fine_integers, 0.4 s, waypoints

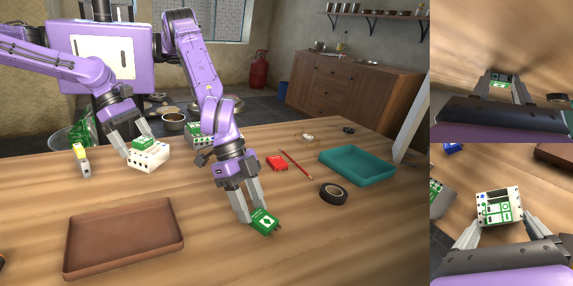R 478 108 42, 36 45 -82, 77 -64 0, 89. L 746 341 18, 48 30 -83, -53 85 0, 44. Camera 1096 146 382, -85 25 -47, 24 97 7
47832,10757,4181,-25054,-11821,-7928,8928,74557,34114,1788,-6997,24592,2203,4409

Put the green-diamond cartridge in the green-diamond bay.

47832,10698,4019,-25079,-11829,-7982,7800,74520,34129,2914,-6990,24596,2202,3000
